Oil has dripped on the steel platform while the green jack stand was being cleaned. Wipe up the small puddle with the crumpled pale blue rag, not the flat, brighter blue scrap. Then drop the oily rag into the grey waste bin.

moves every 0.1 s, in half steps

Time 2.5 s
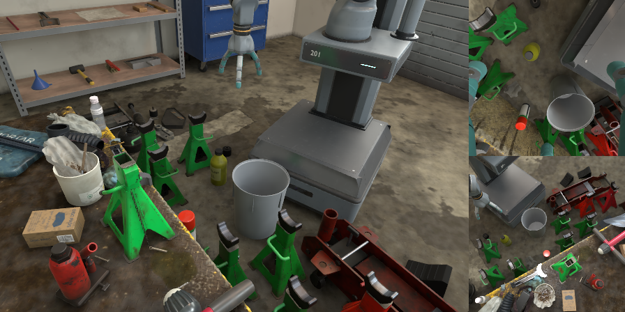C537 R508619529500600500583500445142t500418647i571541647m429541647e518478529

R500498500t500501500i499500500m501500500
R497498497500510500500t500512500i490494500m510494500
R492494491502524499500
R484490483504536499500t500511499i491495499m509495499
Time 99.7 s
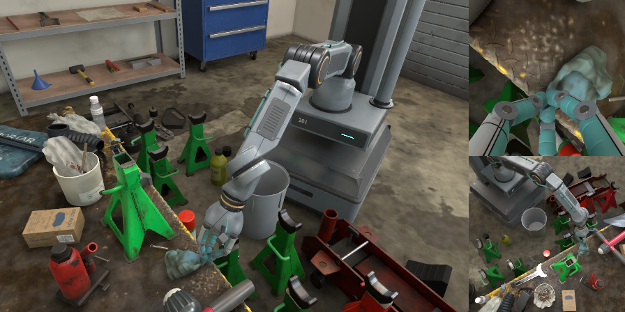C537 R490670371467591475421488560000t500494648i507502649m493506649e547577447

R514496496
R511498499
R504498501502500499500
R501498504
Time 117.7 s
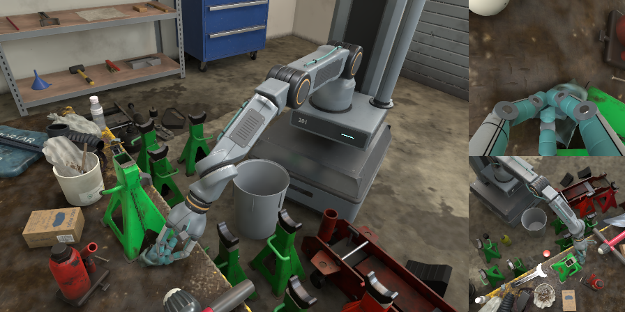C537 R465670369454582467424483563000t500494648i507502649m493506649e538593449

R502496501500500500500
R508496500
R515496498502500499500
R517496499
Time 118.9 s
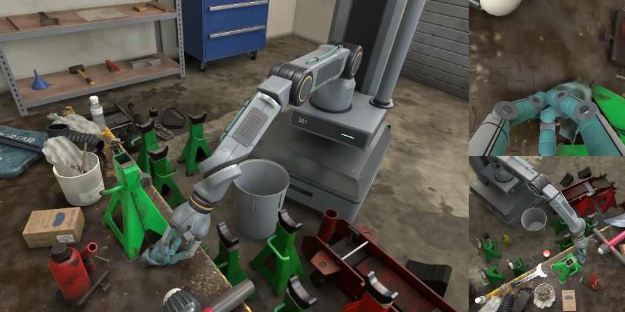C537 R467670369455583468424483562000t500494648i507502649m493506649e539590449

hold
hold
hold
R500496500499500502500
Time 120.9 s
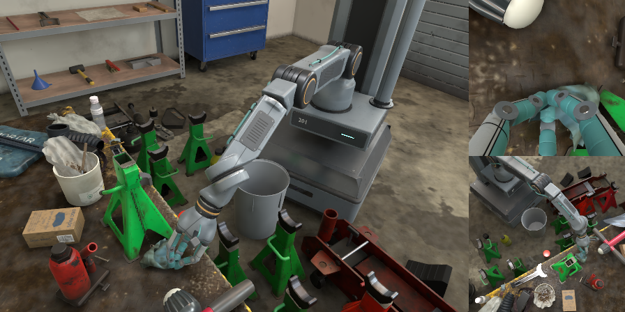C537 R471670366454583468424482562000t500494648i507502649m493506649e542591447

R489498503
R484496504498500501500
R484496504
R486496504
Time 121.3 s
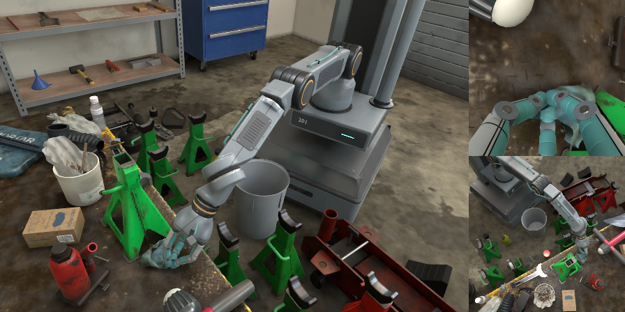C537 R469670366454582467424482562000t500494648i507502649m493506649e541592448

R491498503
R496498501
R502498499
R507496498
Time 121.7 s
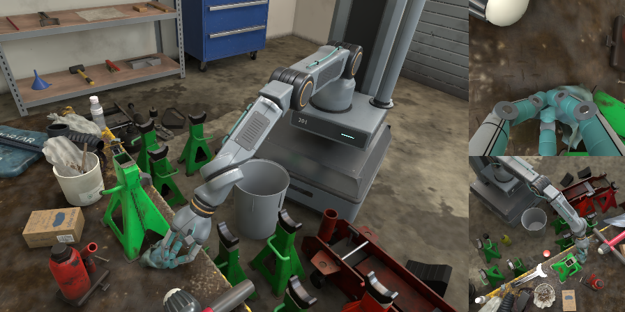C537 R468670366454582467424482562000t500494648i507502649m493506649e540593448

R511496497
R516496496501500498500
R518498495
R518498495
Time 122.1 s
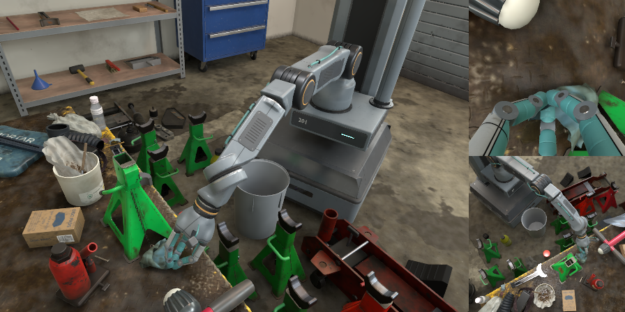C537 R471670365454583467424483562000t500494648i507502649m493506649e541592447

R516498496
R511496497
R509496498
hold
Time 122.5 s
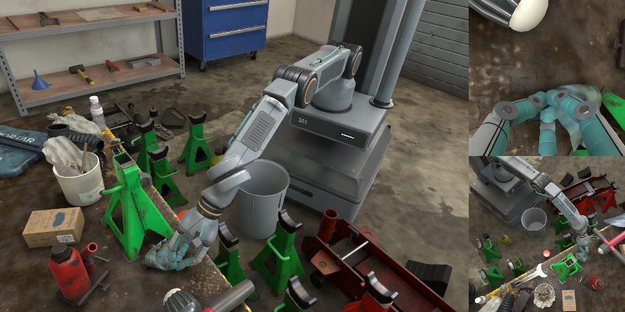C537 R472670365454583467424483562000t500494648i507502649m493506649e542591447

R499498502
R491498502
R486498504
R484498504499500502500
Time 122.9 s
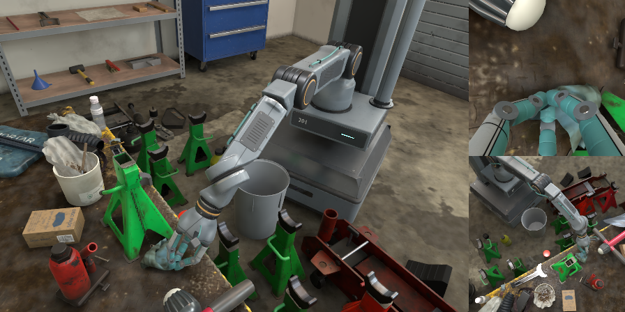C537 R471670365454583467424483562000t500494648i507502649m493506649e542592447

R484496504
R486498504
R489498503
R495498503
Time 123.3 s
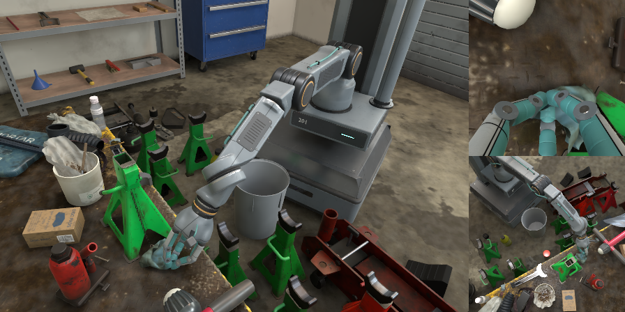C537 R469670366454582467424482562000t500494648i507502649m493506649e541593448

R500496500
R507496498
R511496497
R516498496
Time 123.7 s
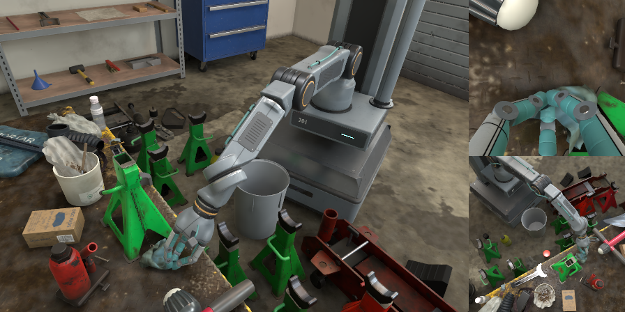C537 R470670365454582467424482562000t500494648i507502649m493506649e541593447

R516496496501500498500
R518498497
R516496496
R514496496
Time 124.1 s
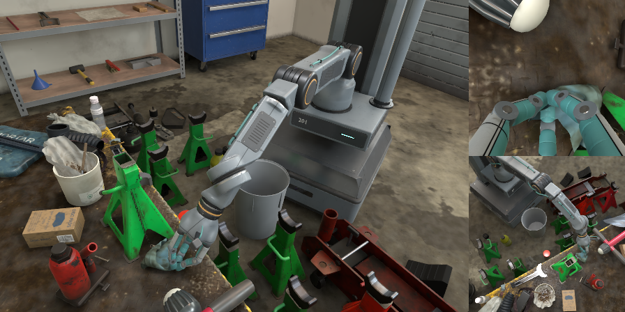C537 R473670365454583467424483562000t500494648i507502649m493506649e542591447

hold
hold
R498498501
R493498504
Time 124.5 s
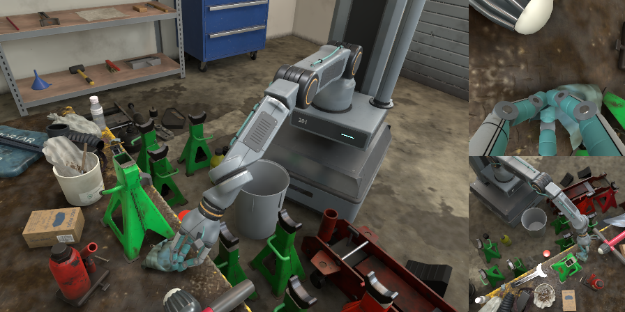C537 R473670364454583467424483562000t500494648i507502649m493506649e543591446

R486498504
R484498504499500502500
R484498504
R486498504
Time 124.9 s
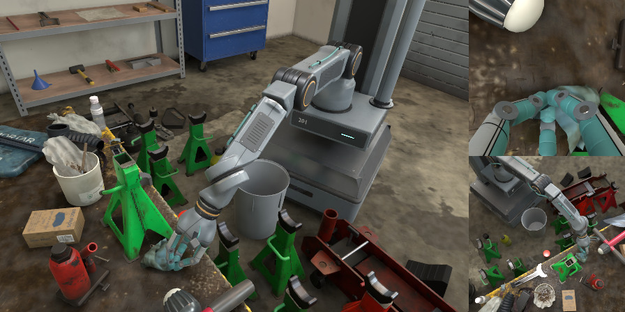C537 R471670365454583467424482562000t500494648i507502649m493506649e542593447

hold
hold
R500498500
R506498500
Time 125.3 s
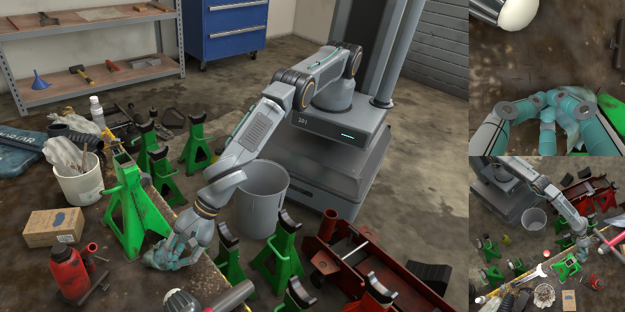C537 R470670365454582467424482562000t500494648i507502649m493506649e541594447

R511496497
R516496496
R516496494501500498500
R516496496
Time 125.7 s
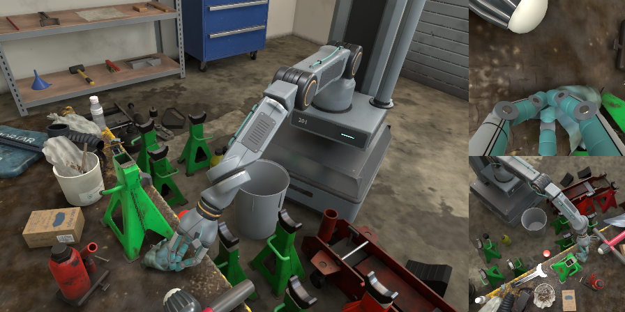C537 R472670364454583467424482562000t500494648i507502649m493506649e542592447

R516496496
R513498498
hold
hold
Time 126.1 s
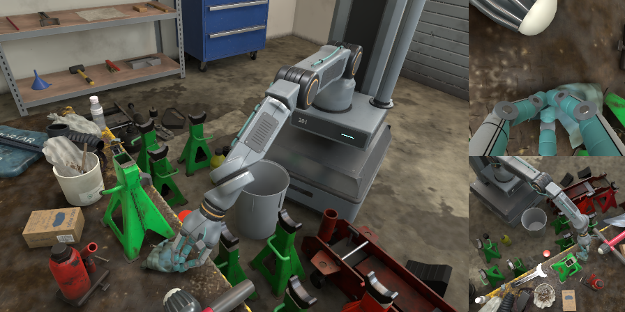C537 R474670364455583468424483562000t500494648i507502649m493506649e543591446

R498496501
R491496502
R486496504
R484498504498500501500
